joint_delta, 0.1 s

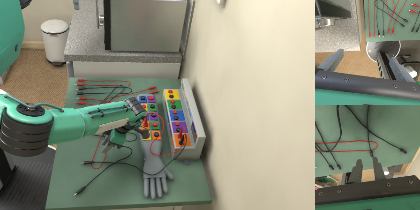R joints 91 27 -116 86 112 -83 42, 538 -156 91, -44 -7 -89, 19 -98 -1, 25. L joints 117 78 -80 138 -58 109 -114, 321 328 411, 0 0 -100, 0 -100 0, 110. Torso joints 679. Camera 731 -821 931, -2 74 -67, 99 12 10

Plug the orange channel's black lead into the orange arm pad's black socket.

R480487487461552444471500 L498501499501498499500500 T501
